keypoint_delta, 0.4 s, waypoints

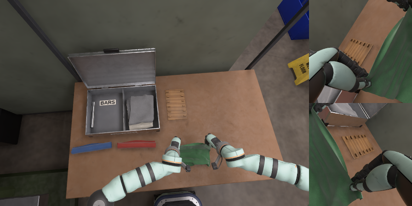R 270 907 122, 1 100 0, -42 0 91, 0, tips 12 32 106, 18 41 105, 3 40 106. L 106 908 107, 0 100 -1, -26 0 -97, 0, tips 13 -33 105, 18 -42 106, 3 -38 105. Base. Camera 1891, 0 94 35, 100 0 0

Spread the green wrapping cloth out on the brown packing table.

R498527531501499495498500503t501516494i499491496m501494497 L497527530500500501500500502t501487495i499508497m501503498 B500500500
